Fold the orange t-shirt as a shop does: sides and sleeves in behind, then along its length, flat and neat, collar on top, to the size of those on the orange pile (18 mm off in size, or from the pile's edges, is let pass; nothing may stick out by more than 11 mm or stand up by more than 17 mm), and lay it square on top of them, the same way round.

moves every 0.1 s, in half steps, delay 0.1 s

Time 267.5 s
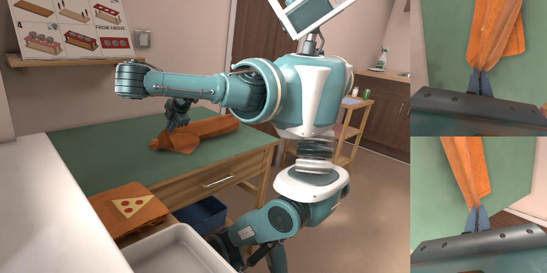C523 R552606574466586539444448565004e634533582 L471607503467586539556551435004e458538416

R521536478497500497500 L519534478
R519534479 L519532479498500498500
R519532478498500498500 L519534479497500497500
R517532477497500497500 L519534479
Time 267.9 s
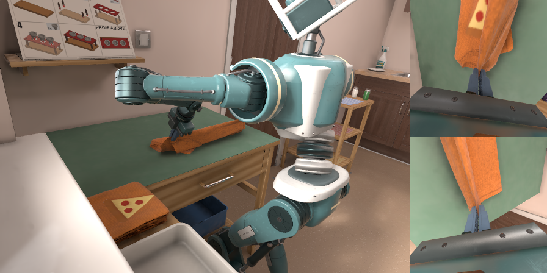C523 R556614569467587537443450566004e634537582 L475614498468587538557550435004e458541416

R517532479 L517532479498500498500
R517530479498500498500 L517532479497500497500
R516528481498500498500 L516530481
R514526484497500497500 L513526486498500500500
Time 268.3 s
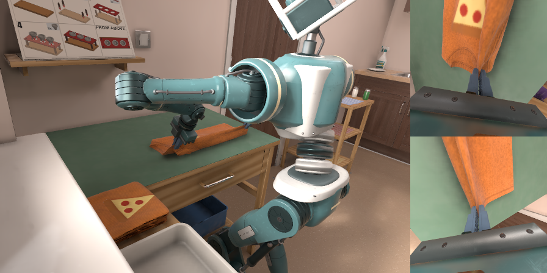C523 R559620564469588536443452567004e633541583 L479621493469588536558547433004e458544415

R511522486 L511520488498500498500
R508516490 L508514491
R506510493 L506510493
L503506497
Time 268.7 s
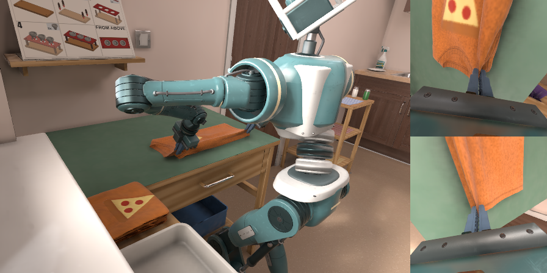C523 R562624561469589535442454567004e633544583 L481625491470589535558546433004e458546415

hold
R500500500
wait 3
R499502504498500498500 L500502502
R497504505 L500502502498500500500
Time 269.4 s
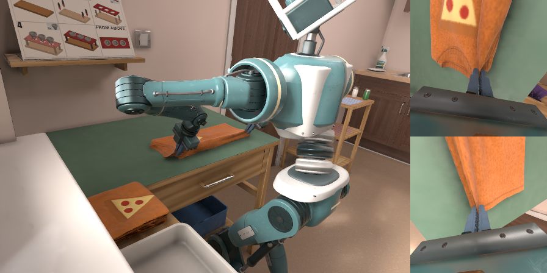C523 R562625561470589535442454567004e633544583 L481625491470589535558546433004e458547415

R494504507 L500502502
R495502505 L499502504
R497500503 L500502502500498502500
hold
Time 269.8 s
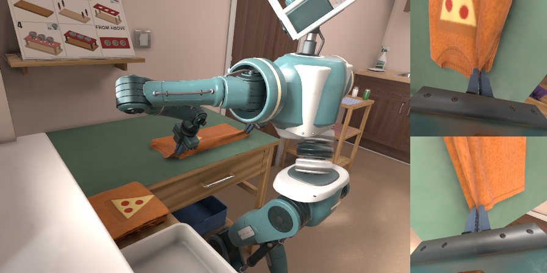C523 R561625562470589534442455568004e632544583 L481626491471589534559545433004e458547416

L500500500500500500500
hold
hold
hold
R500500500500500500518 L498500500500500500518
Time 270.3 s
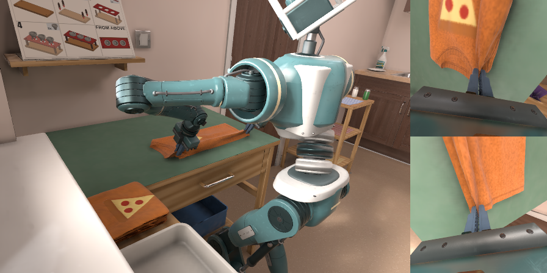C523 R561625563470589534442455568004e632544583 L481626491470589534559545433004e458547417

hold
L500500500
hold
hold
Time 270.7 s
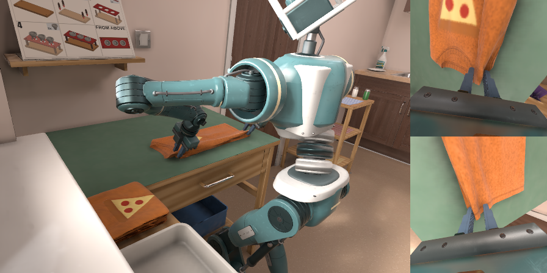C523 R561625563470589534442455568022e632544583 L481626491470589534559545433022e458547417

hold
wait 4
R500500498498500498500 L502498498498500500500
R503498495 L503496495
R506492493497500497500 L506492493497500497500
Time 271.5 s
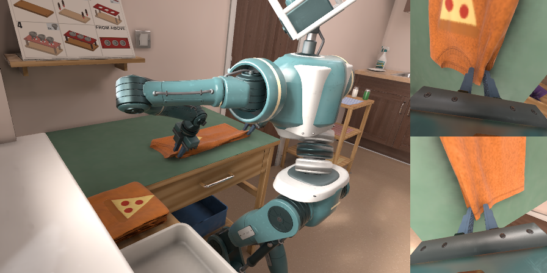C523 R561625562471590534441456568022e632544583 L482626491470590533559545432022e458547417

R508488491495500495500 L508490491495500495500
R508484490493500494500e500480498 L508484491493500494500
R510480490493500492500 L508480491493500492500e499482496
R508476491493500492500 L506476491493500492500
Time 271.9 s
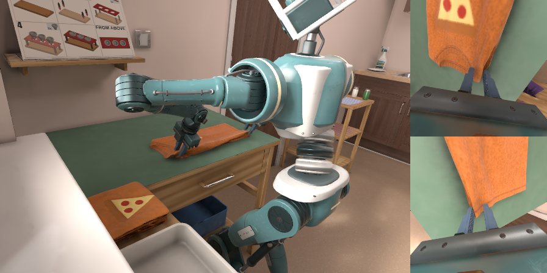C523 R562623561474592531440460569022e632541583 L483624490473591530560540431022e458545416

R505472495491500492500 L506472493491500492500
R503470497488500491500 L503470497488500491500
R500466500486500489500 L500466500486500489500
R498462500486500487500 L500462502486500487500
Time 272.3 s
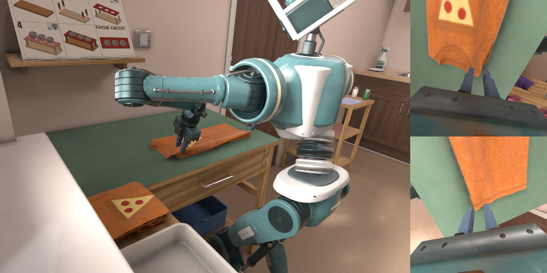C523 R564617559479595525438468571022e634537582 L484618488479595524562532429022e458541415

R498458500486500487500 L500460500486500487500
R498460500488500489500 L500462500488500489500
R498466502490500492500 L500466502490500492500
R498474500491500494500 L500474502491500494500
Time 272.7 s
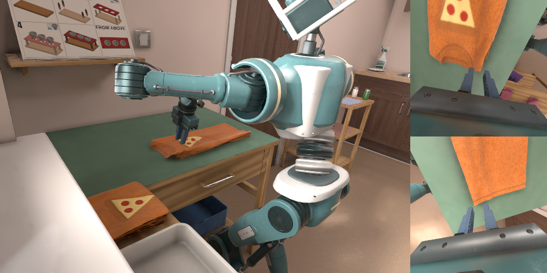C523 R563609559488598515436480574022e634531581 L484610488487598515564520426022e458537415

R498480502495500497500 L500482500493500494500
R500490500497500497500e497486497 L500490500
R500496500e500492500
Re500498500
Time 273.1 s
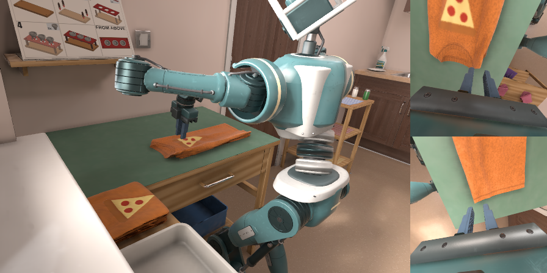C523 R563605559491599511435486575022e634529581 L484605489491599510565514425022e458535416

hold
hold
hold
B500496500
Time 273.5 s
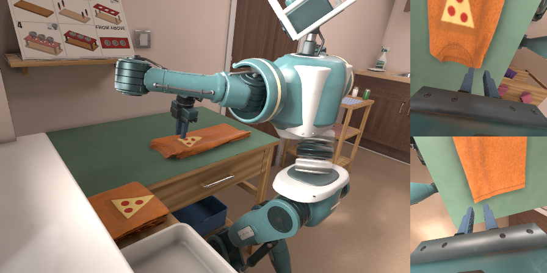C523 R563605559491599510435486575022e634528581 L484605489491599510565514425022e458535416

B500488500
B500480500
B500474500
B500470500
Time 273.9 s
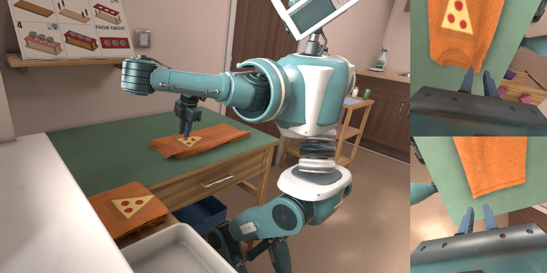C523 R567605563491599510435486575022e637528584 L488605492491599510565514425022e462535419

B500468500
B500469500
B500472500
R500500500 B500478500
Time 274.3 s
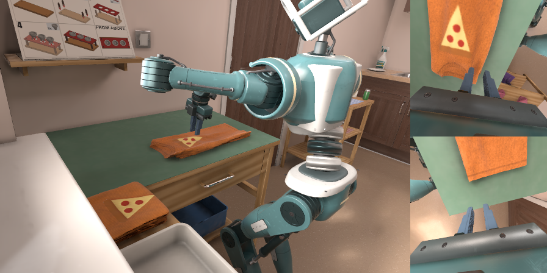C523 R578605572491599510435486575022e647528592 L498605501491599510565514425022e471535428

B500486500
B500494500
hold
hold
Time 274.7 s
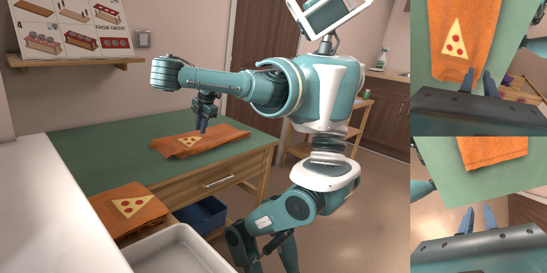C523 R582605575491599510435486575022e653528596 L502605504491599510565514425022e477535432

hold
hold
R494502501500496500528 L505500505500496500528
R486502499500490500500 L508502510500490500500
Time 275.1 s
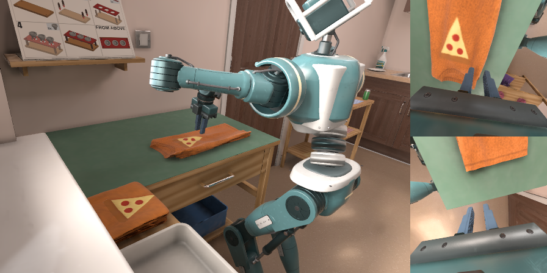C523 R581605575491599510435486575023e652528596 L502605504491599510565514426022e477535432

R480504500500484498500 L513504515500484498500
R473504500500480498500 L519506518500480498500
R463504500498474498500 L526506524500474498500
R457506499498470498500 L531506529500470498500
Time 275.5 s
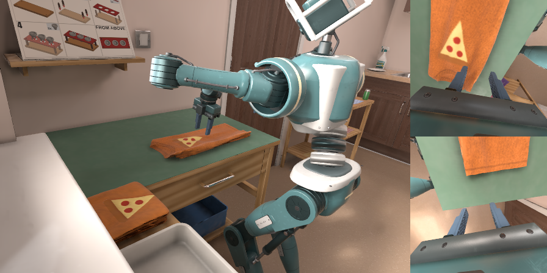C523 R577606575491599509426487566050e648528597 L505606508491599509574513434050e476535437

R455508499498468498500 L532506533501468496500
R455508501500466498500 L532508533501468496500
R455506501501468496500 L532508531501468496500
R455506501501468496500 L532506531501466496500e504496556
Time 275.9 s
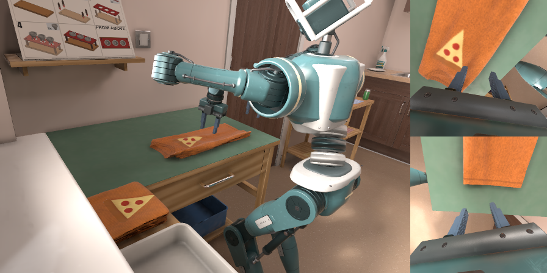C523 R567607575492599507412489546050e639529598 L512608514491599507588511453050e475535450

R455506499500468498500 L530506531501466496500
R457508499498468498500 L530508531501468496500
R457508501498468498500e460504496 L532508531501468496500
R455506501500466498500e459502493 L532508531500468498500
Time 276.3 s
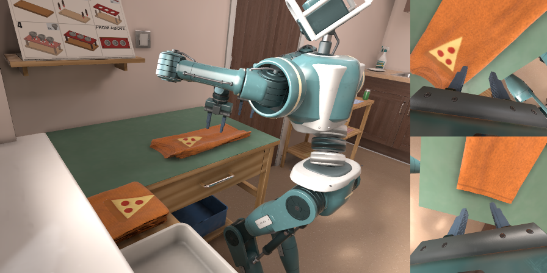C523 R558609575493600505403492524050e629530597 L519609521492600504597508476050e476535462

R455506501500466498500e455502490 L532506531500468498500
R455508499498468498500 L530506531501468496500
R455508501500468498500 L530506531501468496500
R457506501500468498500 L530508531501468496500
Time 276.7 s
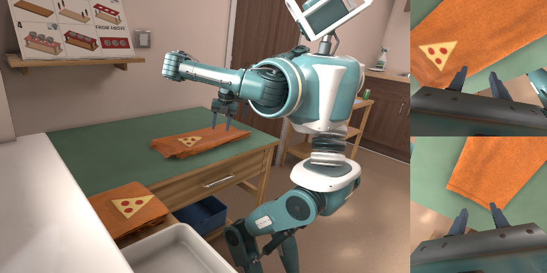C523 R548610575494600502400494500050e620531595 L525611528494600502600506500050e479536472

R457506501500468498500 L532508531501468496500
R455508499498468498500 L532506531501468496500
R455508499498468498500 L531506529500468498500e520502541
R457506501500468498500 L531508529500468498500
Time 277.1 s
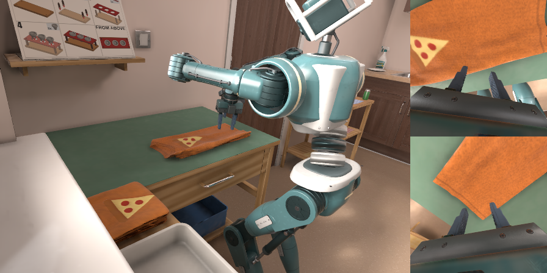C523 R539612575496600501403496477050e611534593 L532612534496600501597504523050e482538481

R457506501500468498500 L530508531503468497500
R455508499501468496500 L532508531501468496500
R455508499501466496500 L532506531501466496500
R457506501500468498500 L531506529501468496500
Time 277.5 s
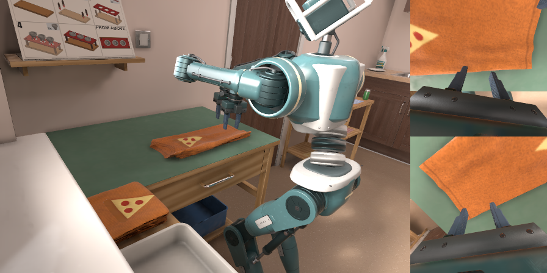C523 R529613576498600500411499454050e602538589 L539614541498600500589502546050e487540489

R463506502500472498500 L525506526500472498500
R467504499500476500500 L522506523500478498500
R476504499500482500500 L517504518500484498500
R484502501500488500500 L512502513502488498500
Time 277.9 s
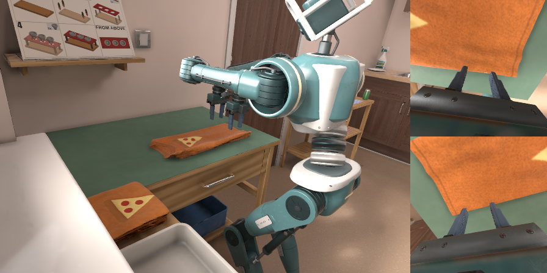C523 R522614576499600500422499437050e595541584 L544615546499600500578501562050e491542496

L507500506
R498500502500498500500 L502500502500498500500
L500500500
hold
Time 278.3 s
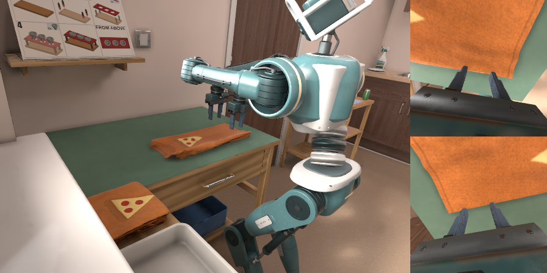C523 R520614576500600500425500434050e593542583 L545615547500600500576500566050e492543497

hold
hold
R500506500e498492498 L500504500
R500510500e495496497 L500510500
R500514500e496508499 L500516500
